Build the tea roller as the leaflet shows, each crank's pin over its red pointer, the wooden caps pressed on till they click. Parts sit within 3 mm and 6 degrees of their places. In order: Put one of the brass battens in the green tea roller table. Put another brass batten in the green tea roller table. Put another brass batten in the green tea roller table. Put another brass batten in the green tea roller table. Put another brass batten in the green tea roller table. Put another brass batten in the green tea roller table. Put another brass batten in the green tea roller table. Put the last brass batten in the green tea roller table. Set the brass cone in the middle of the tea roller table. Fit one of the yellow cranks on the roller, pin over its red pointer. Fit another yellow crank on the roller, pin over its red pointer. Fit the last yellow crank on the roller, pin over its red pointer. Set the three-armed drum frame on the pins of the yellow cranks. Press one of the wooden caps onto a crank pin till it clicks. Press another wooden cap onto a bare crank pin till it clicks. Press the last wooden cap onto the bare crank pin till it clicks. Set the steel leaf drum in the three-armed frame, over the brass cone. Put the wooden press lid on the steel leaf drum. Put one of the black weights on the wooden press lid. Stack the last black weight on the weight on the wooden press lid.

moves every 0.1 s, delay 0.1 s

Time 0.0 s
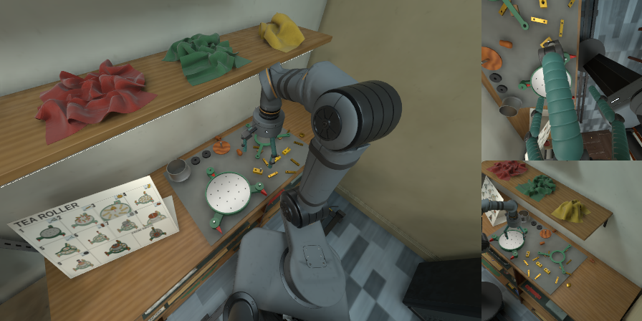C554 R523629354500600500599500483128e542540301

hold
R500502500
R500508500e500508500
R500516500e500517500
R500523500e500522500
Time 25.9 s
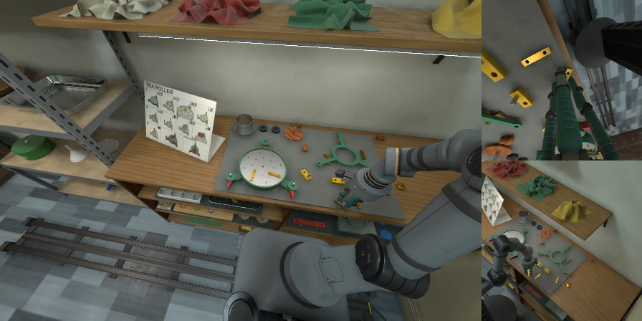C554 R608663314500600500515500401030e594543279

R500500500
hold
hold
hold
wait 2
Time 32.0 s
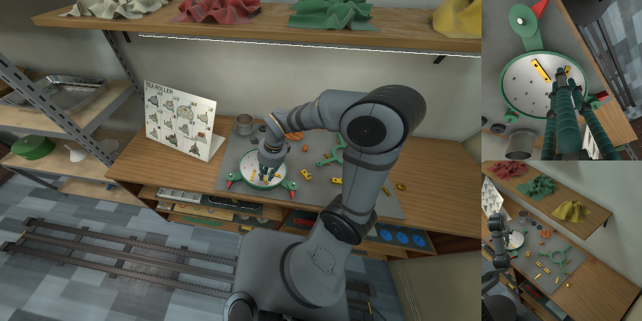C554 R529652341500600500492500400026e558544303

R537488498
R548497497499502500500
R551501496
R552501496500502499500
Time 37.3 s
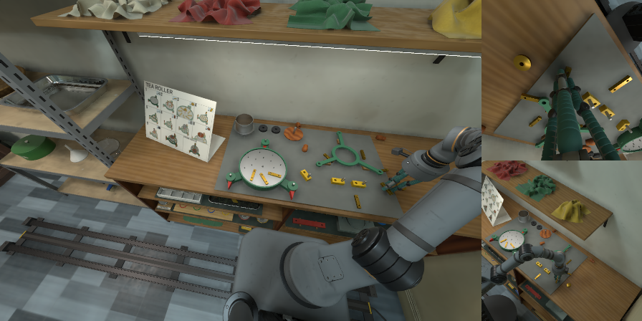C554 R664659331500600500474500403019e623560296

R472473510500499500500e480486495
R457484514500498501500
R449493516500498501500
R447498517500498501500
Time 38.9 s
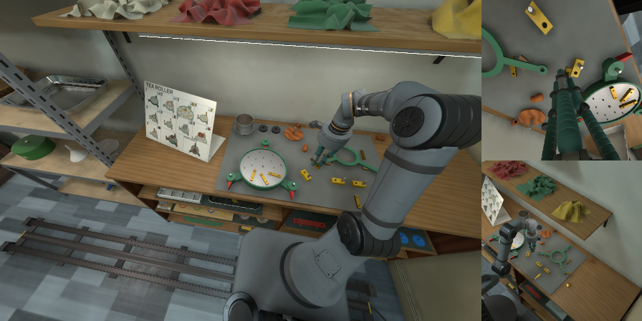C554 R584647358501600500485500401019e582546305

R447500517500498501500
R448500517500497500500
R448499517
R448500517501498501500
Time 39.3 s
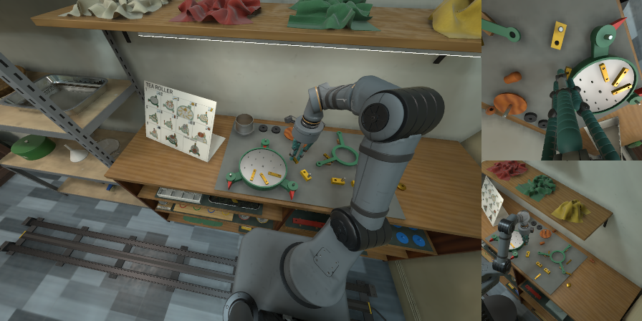C554 R561647365501600500488500401019e570548313

R448500517501498501500
R450500516500498501500
R457500514500498500500
R466502511
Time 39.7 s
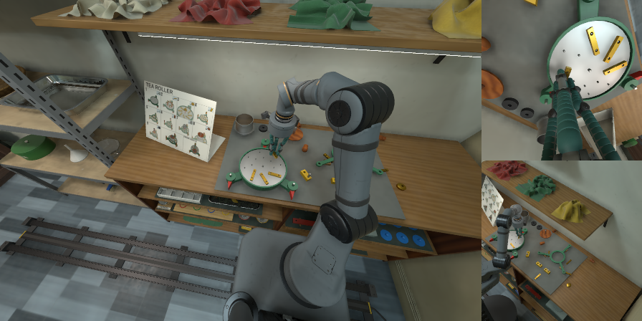C554 R538647372501600500491500400019e557551321

R480506507501499501500
R491510503
R497509501
R499506500500500500500
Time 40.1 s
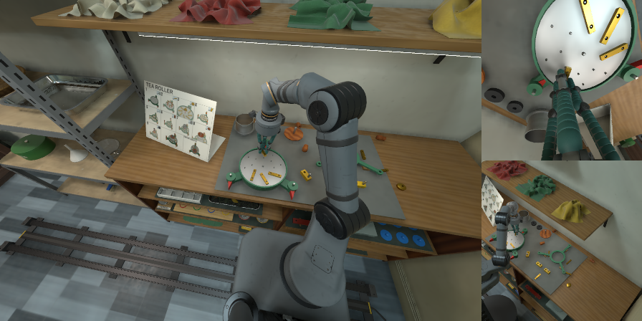C554 R528650376500600500493500400019e551554326

hold
hold
hold
R501501500
R501502501
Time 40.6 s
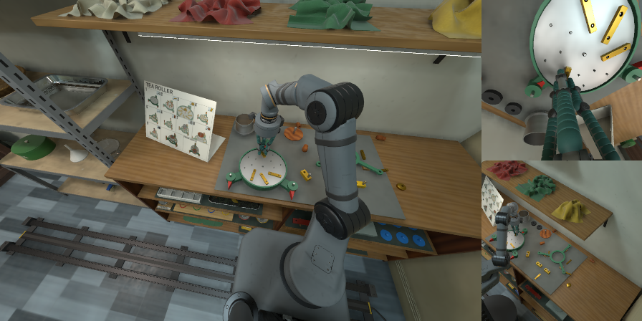C554 R528651376500600500493500400019e550554326

R501503501
R501503501
R501504501
R500504500
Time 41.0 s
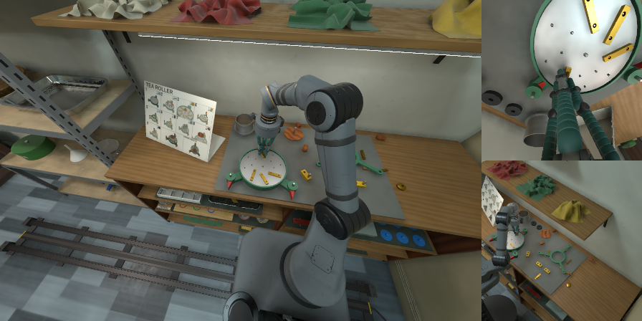C554 R528652376500600500493500400019e550555327

R500505500
R500505500
R500504500
R500502500
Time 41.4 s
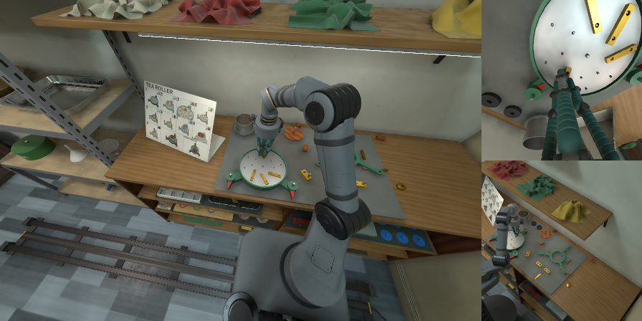C554 R528655376500600500493500400019e550555328

R500501500
hold
hold
hold
R500500500500500500510
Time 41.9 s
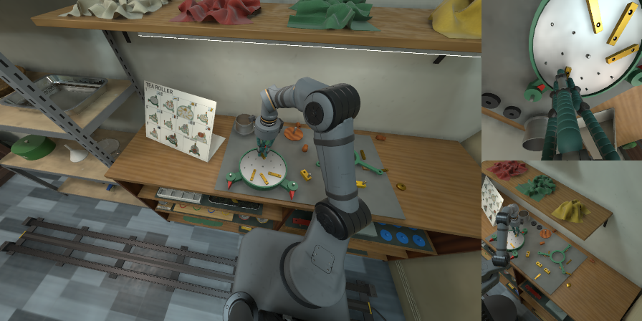C554 R528655376500600500493500400019e550556328

R500500500500500500508
hold
hold
hold
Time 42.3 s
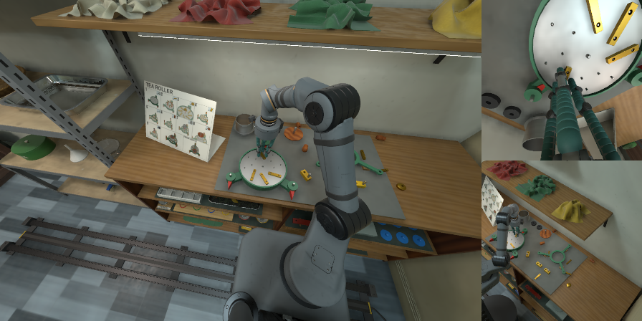C554 R528655376500600500493500400027e550556328

hold
R500492500
R502484499
R509480494500501500500
R519481488500503500503
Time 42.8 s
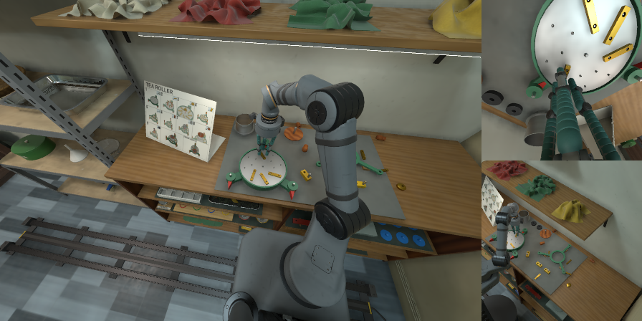C554 R529651376500600500493500400027e551554327

R531489481500506500500
R541498476500507500500
R545502474500507500500
R545502473499508500500
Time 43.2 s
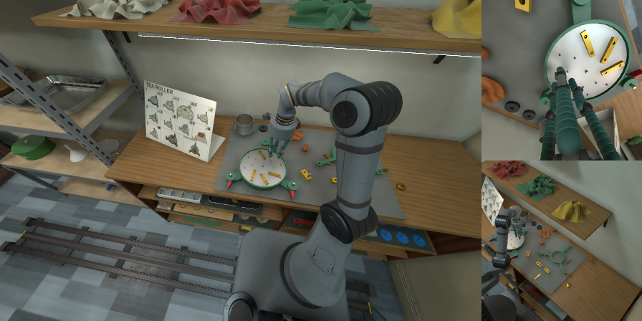C554 R543647367500600501484501401030e560549318

R544502473499508500500
R545503474499508500500
R545502473499508500500
R545502473499508499500e525497474
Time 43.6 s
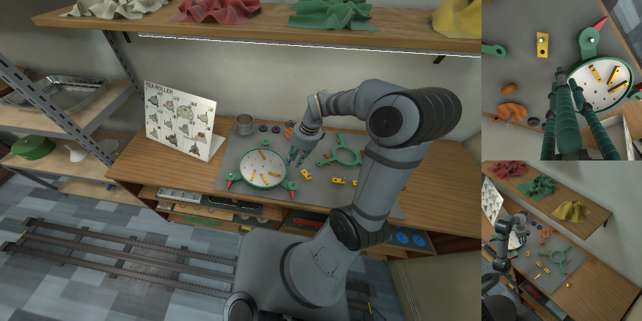C554 R563648355500600501472501404030e572545306

R544502474500508499500e523498475
R545502473500508500500
R544502474499508500500
R544503474499508500500
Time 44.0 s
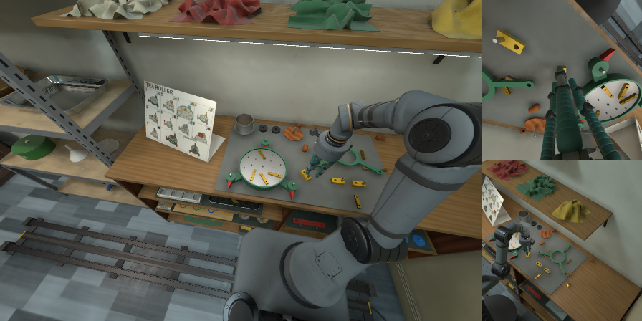C554 R583649344500600501461501408030e582543295

R544503474500508499500
R545502473500508499500
R545502473499508499500
R545502474499508500500
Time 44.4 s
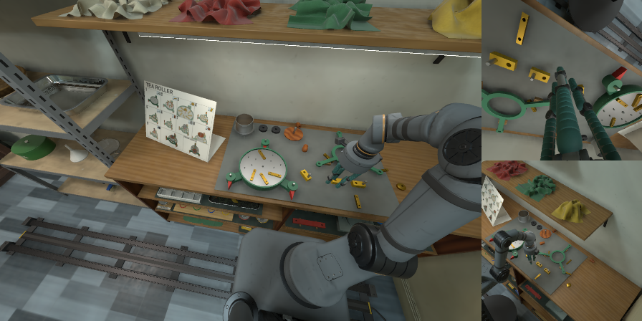C554 R602650332500600501450501413030e589542286

R544502474500508500500
R543502474500508499500
R537503478500506499500
R529504483500505499500
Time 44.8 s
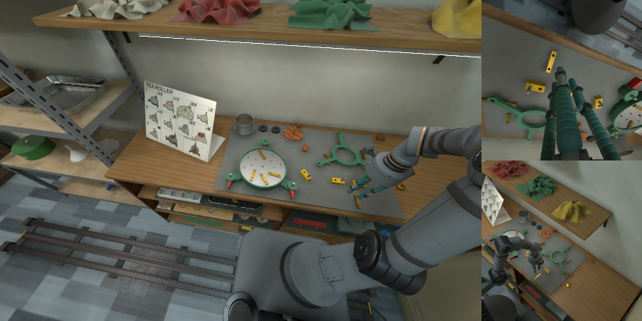C554 R621651321500600501440500420030e596543279

R517508490499503499500
R508511495
R502509499
R500505500
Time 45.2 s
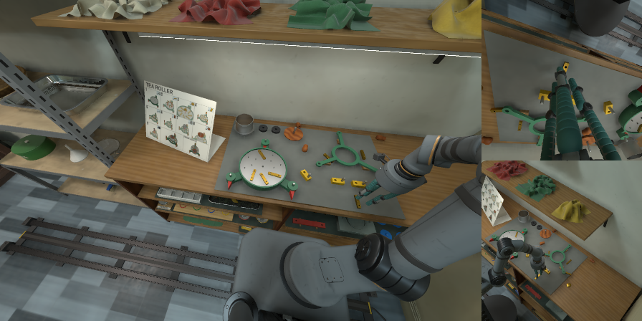C554 R627655317500600500437500422030e601544279

R500502500
hold
hold
hold
R500506500500501500500
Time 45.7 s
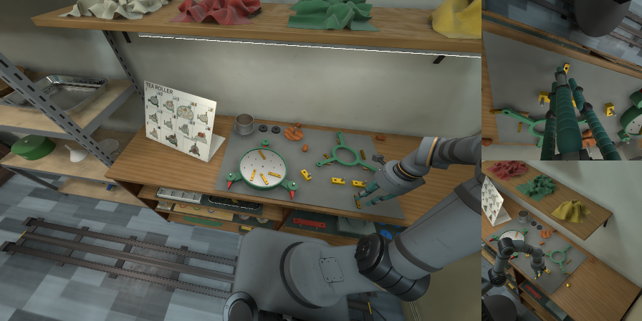C554 R628656317500600500437500422030e601544279

R500512501
R500515501
R500513500
R500508500
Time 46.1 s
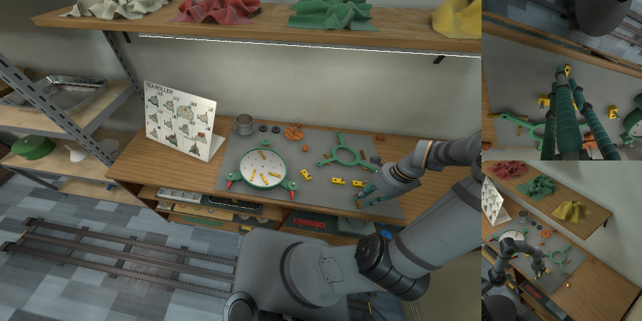C554 R627660317500600500437500423030e603545282

R500504500
R500502500
hold
hold
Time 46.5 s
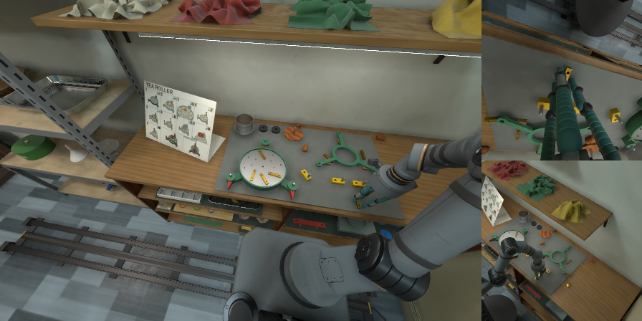C554 R628662317500600500437500422030e604546283

R500500500501500500479
hold
hold
hold
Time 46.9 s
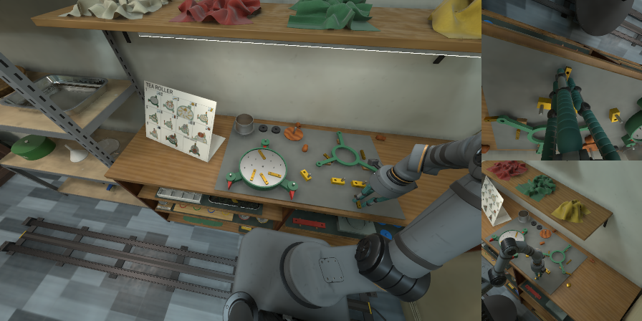C554 R627662317500600501437501422021e604546283

hold
hold
hold
hold
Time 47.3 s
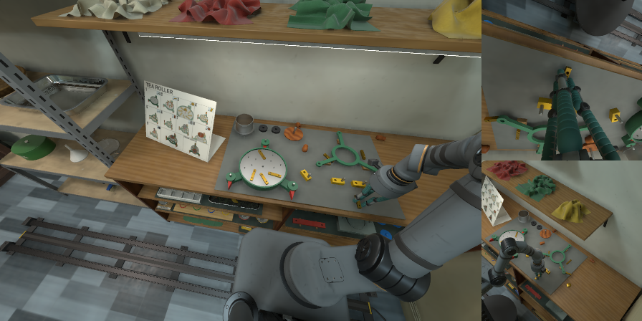C554 R628663317500600501437501422019e604546283

hold
hold
R499492500
R498483501
R494474504
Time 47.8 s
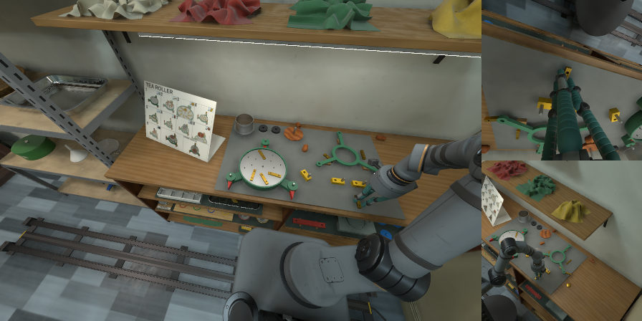C554 R627661317500600501437501422019e603546282

R487470508500501500500
R474476516499502500500e484495496
R462486523499502500500
R457494527500502500500
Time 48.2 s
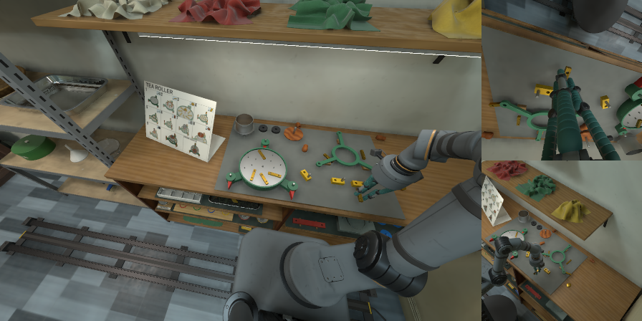C554 R621650321501600501436501424019e597543278

R455498528500502501500
R455499527500503501500
R456499527
R456499527500502501500
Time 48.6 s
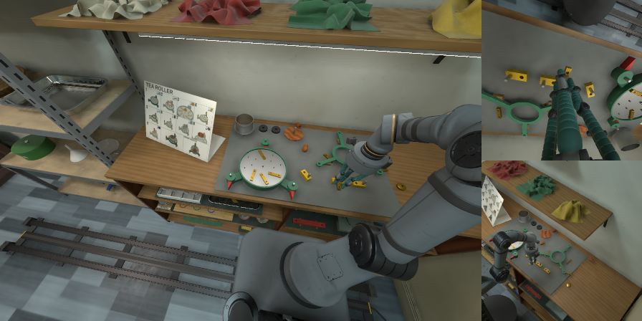C554 R602648332501600500433501426019e589542284

R456500528500503501500
R456500527
R456499527501502500500
R456499526501503500500
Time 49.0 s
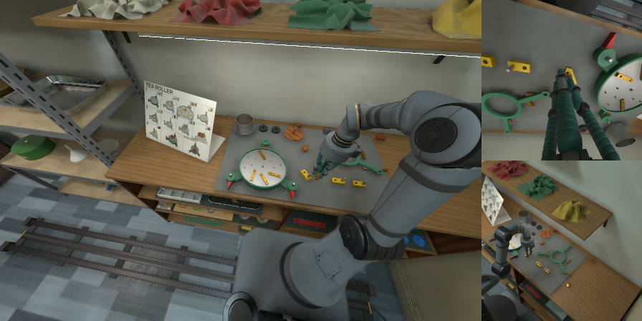C554 R583648344501600500430500428019e582543295

R456499527501503501500
R456499527500502501500
R456498527500502501500
R456499527501502500500e478509524
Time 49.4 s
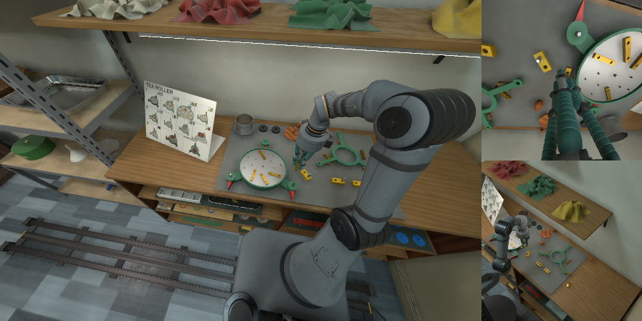C554 R563648356501600500427501431019e572544306

R457499526501502500500
R464500522501502501500
R471502518501502501500
R483506511
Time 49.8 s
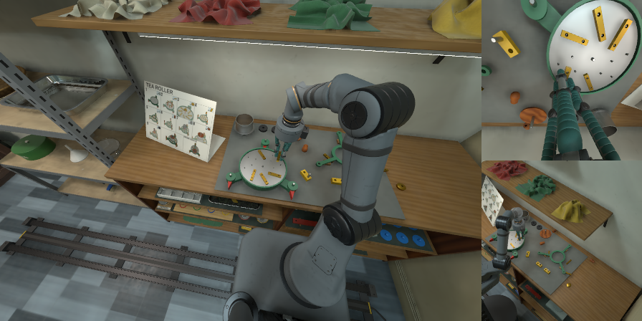C554 R545648367501600500425501434019e562548316

R493510505
R499509501
R500505500
hold
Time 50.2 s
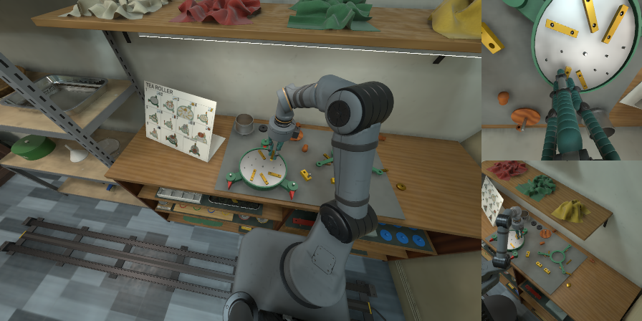C554 R541651370500600501425501434019e559550320

R500500500
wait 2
R500501500
R500502500
R500503500
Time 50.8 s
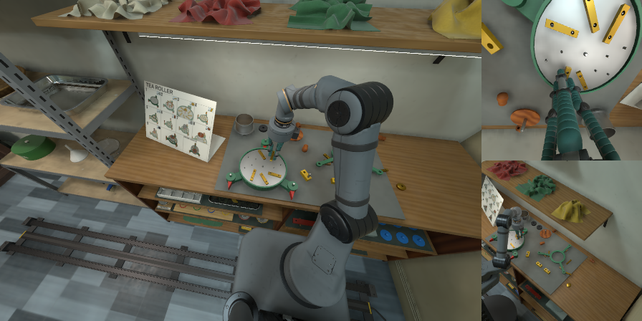C554 R541652370500600501425501434019e559551320

R500503500
R500503499
R500504499
R501505500
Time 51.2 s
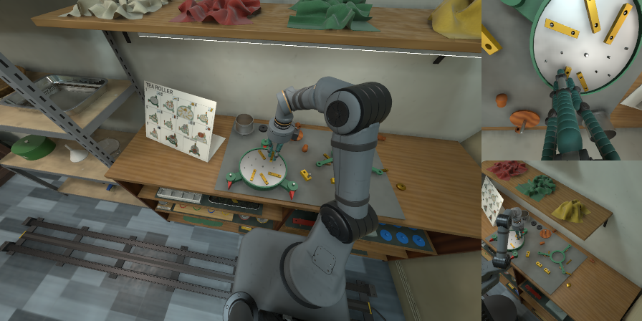C554 R540653370500600501425501434019e559551321

R501505500
R500504500
R500502500
R500501500
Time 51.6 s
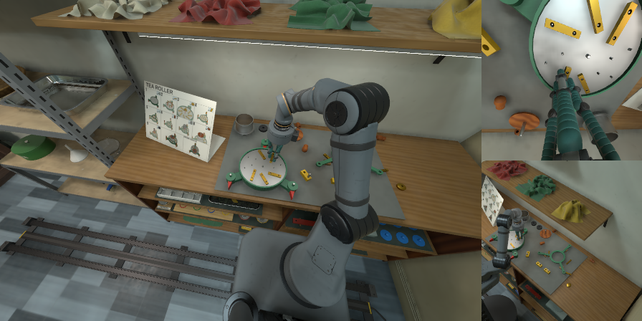C554 R541655370500600501425501434019e558552322

hold
hold
R500501500500500500510
R500501500500500500508
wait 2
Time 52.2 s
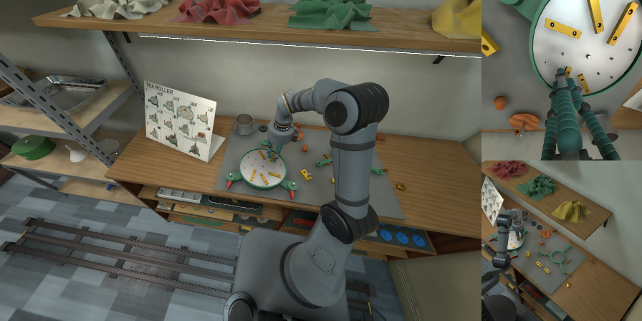C554 R541656370500600501425501434027e558552322

hold
hold
R500491500
R501483500
R510478500
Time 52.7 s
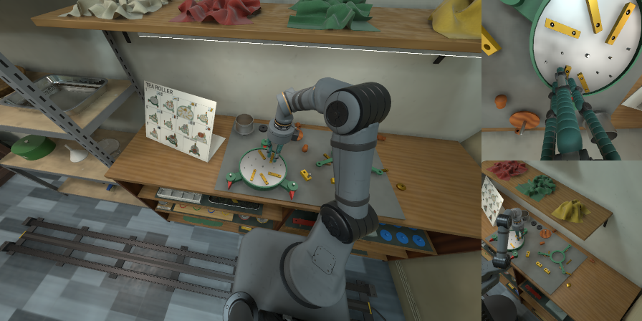C554 R541653370500600501425501434027e559551321

R521478501500500499503
R537487503500499499500
R548498504500498499500
R554503504500498499500
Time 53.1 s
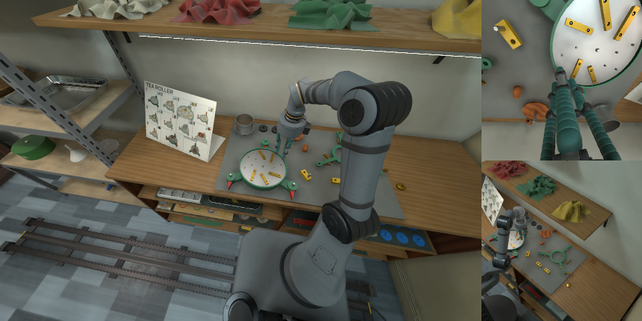C554 R553646371501600502425502434030e564549318

R555503504501498499500
R555502504
R555502505501499499500
R555503505501498498500
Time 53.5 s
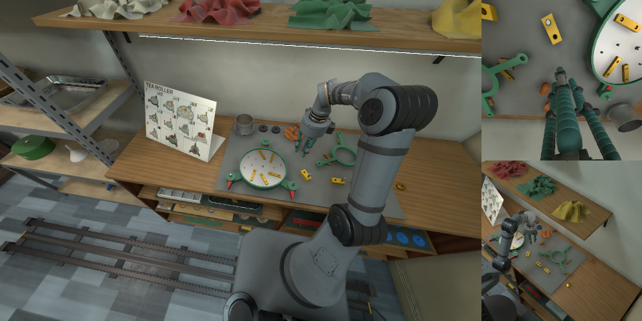C554 R576647373502600502427503432030e575549317

R554503505501498498500
R553502505502498498500e526509500
R555502504
R554502504501498499500
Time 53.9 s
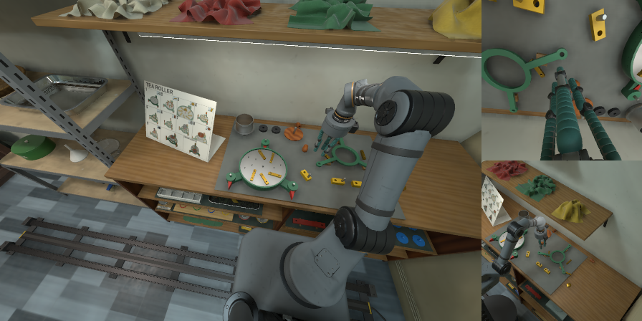C554 R600648375504600504429505429030e586552318

R554502505501498499500
R554503505502498498500
R555503504
R554502504501499498500
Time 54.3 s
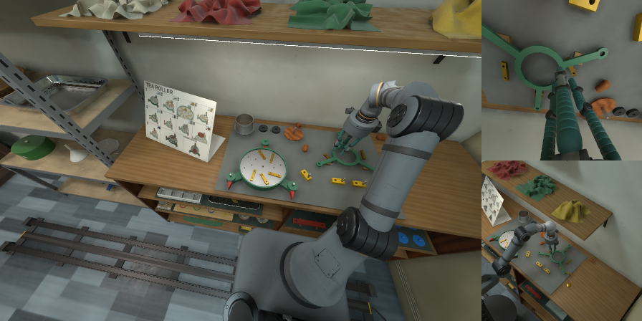C554 R624649377505600505431507428030e597557320

R554502505501498498500
R553503506502498498500
R552503505502498498500
R545503504
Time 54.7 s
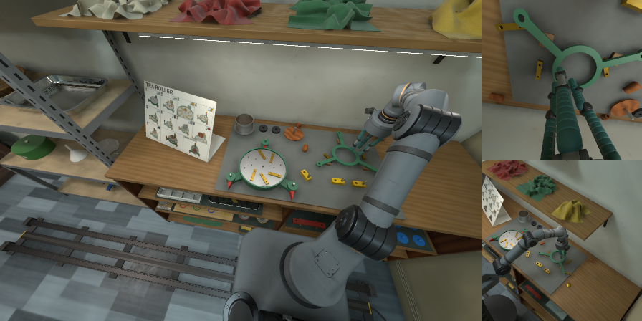C554 R647650378506600507433509426030e609566324

R536504504501499499500
R521507504
R511510503
R504509502
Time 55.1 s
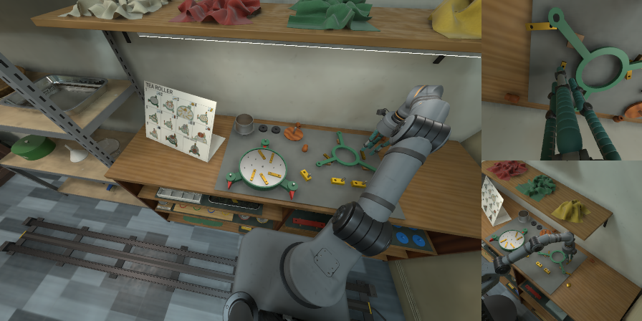C554 R660653379506600507434510425030e618577328

R501506501
hold
hold
hold
hold
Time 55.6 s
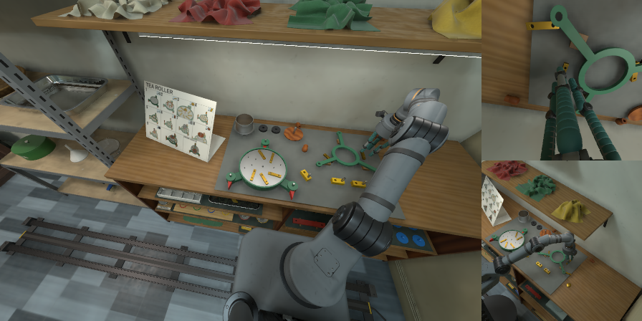C554 R661655380507599508434510425030e618578329

R502506501
R503513501500499499500
R503516501
R502514501
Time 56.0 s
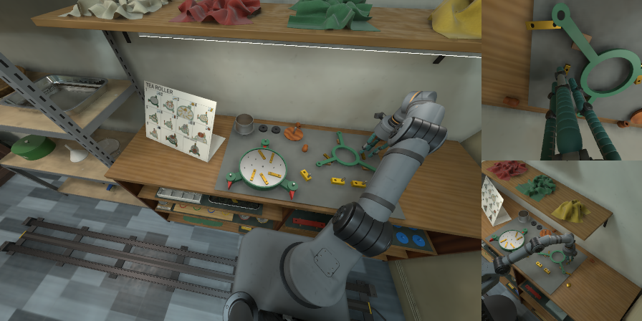C554 R662659380508599508435511425030e619579329

R501509501
R500505501
R500502500
hold
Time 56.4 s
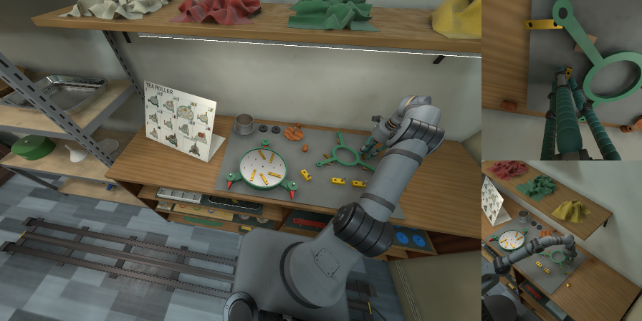C554 R662663380508599508435511425030e619581329

hold
R500500500500500500479
hold
hold
hold
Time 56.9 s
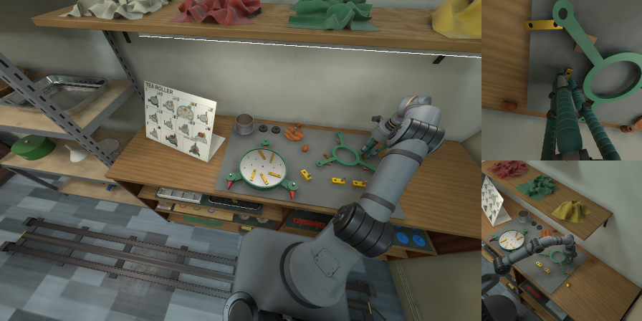C554 R662663380508599508435511425022e619581329

hold
hold
hold
hold
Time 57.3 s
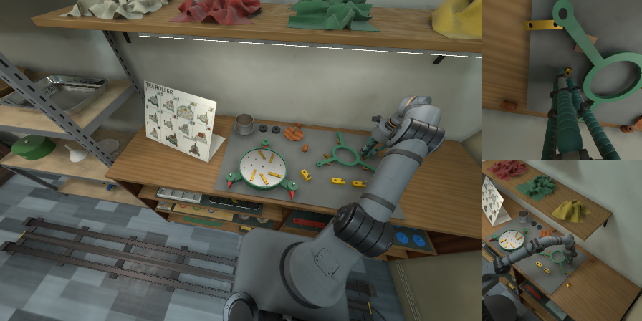C554 R662663380508599508435511425020e619581329

hold
hold
R499492500
R496483499
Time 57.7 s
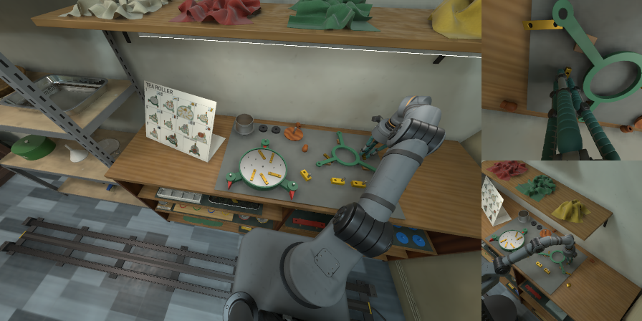C554 R662662380508599508435511425019e619581329

R487475498500497501500
R476474496499494501500e488479491
R462481496499489501500
R451492496499486501500
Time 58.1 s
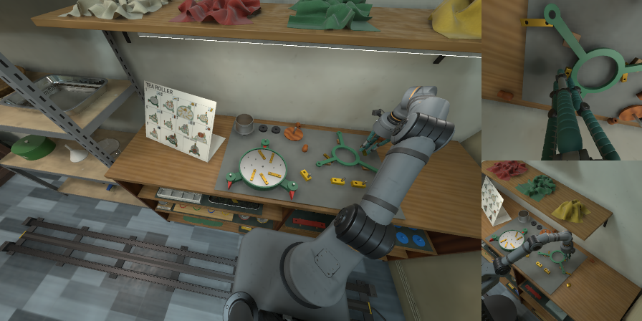C554 R655652380507599508440511421019e616574327

R445497497499485502500
R445498497498485502500
R444498496499484503500
R445498496499484503500
